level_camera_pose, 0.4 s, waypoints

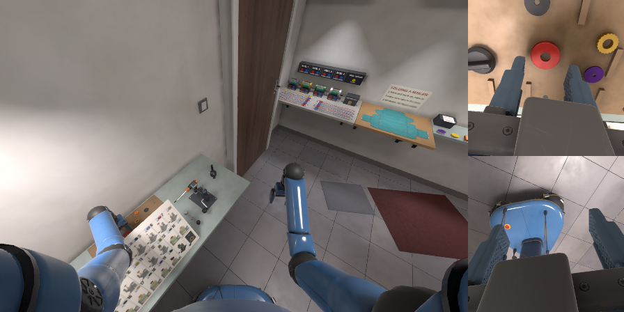R 231 730 392, 0 100 0, 100 0 -2, 94. L -593 905 300, -1 100 0, 66 0 75, 47. Base. Camera 962, 0 72 69, 100 1 0
R558682348500600500600500498094 L352726325499600500566500575047 B500500500

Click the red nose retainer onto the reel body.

R557682348500600500600500498094 L351735325500600501566500575047
